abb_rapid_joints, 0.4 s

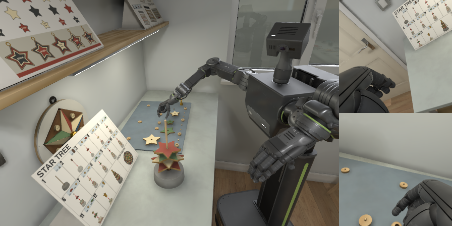R joints 104 77 -120 113 -131 39 -81, 544 -327 74, 25 43 -87, 87 -50 0, 20, tips 13 16 104, 13 62 105, 6 36 62, -8 34 56, -18 33 50. L joints 43 119 -17 112 115 -72 12, 362 437 346, 0 0 -100, -100 0 0, 81, tips 13 10 103, 18 -89 104, 3 -90 105, -11 -90 102, -24 -88 86. Torso joints 695. Base. Camera 635 746 704, -11 -86 -49, -99 15 -5
T_ROB_R: MoveAbsJ [104.2,76.6,-120.0,112.8,-131.4,38.8,-81.4], vmax, fine, tool0;
T_ROB_R: g_MoveTo 20.4;
T_ROB_R: Set_thumb [12.7,16.3,104.2];
T_ROB_R: Set_index [12.9,62.4,105.0];
T_ROB_R: Set_middle [5.7,36.2,62.0];
T_ROB_R: Set_ring [-8.3,33.7,55.9];
T_ROB_R: Set_little [-18.1,32.8,49.9];
T_ROB_L: MoveAbsJ [43.2,119.3,-16.5,111.9,114.8,-71.7,11.9], vmax, fine, tool0;
T_ROB_L: g_MoveTo 80.6;
T_ROB_L: Set_thumb [12.6,10.4,103.3];
T_ROB_L: Set_index [17.7,-89.1,104.2];
T_ROB_L: Set_middle [3.3,-89.6,105.2];
T_ROB_L: Set_ring [-10.6,-90.1,102.1];
T_ROB_L: Set_little [-23.7,-87.9,85.7];
Set_torso [694.9];
Set_base [0.0,0.0,0.0];

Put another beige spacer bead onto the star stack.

T_ROB_R: MoveAbsJ [103.9,77.6,-120.2,111.7,-130.5,37.6,-83.1], vmax, fine, tool0;
T_ROB_R: g_MoveTo 20.2;
T_ROB_R: Set_thumb [12.9,16.0,104.2];
T_ROB_R: Set_index [12.9,62.6,105.0];
T_ROB_R: Set_middle [5.8,36.2,62.1];
T_ROB_R: Set_ring [-8.2,33.3,55.6];
T_ROB_R: Set_little [-18.0,32.8,49.7];
Set_base [-0.1,0.0,0.0];
